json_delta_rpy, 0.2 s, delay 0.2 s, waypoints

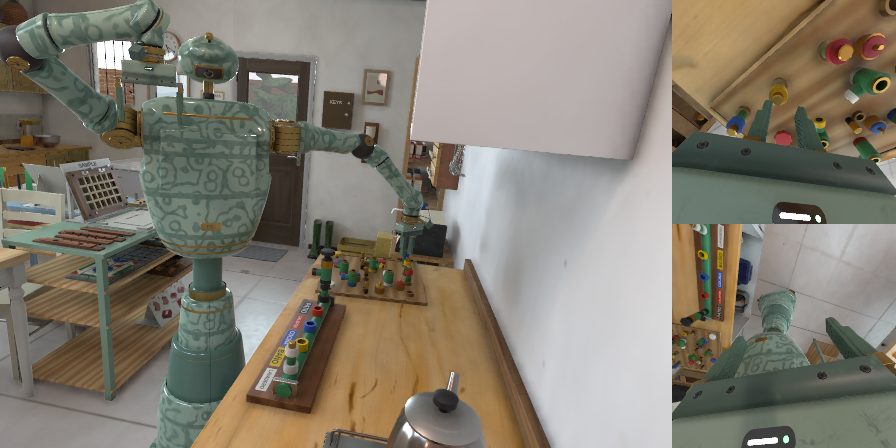R 315 -148 572, 0 0 -100, 0 -100 0, 110. L 36 756 106, 0 0 -100, 24 -97 0, 32. Base. Camera 1392 -98 619, -90 36 -26, 35 93 8

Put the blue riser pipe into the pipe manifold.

{"right": {"position": {"x": 0.1, "y": -0.2, "z": -0.4}}, "left": {"position": {"x": -0.3, "y": 0.0, "z": 0.1}, "rotation": {"roll": -0.4, "pitch": 0.1, "yaw": -0.5}}, "base": {"forward": -58.9, "left": 34.8, "turn_left": -0.1}}
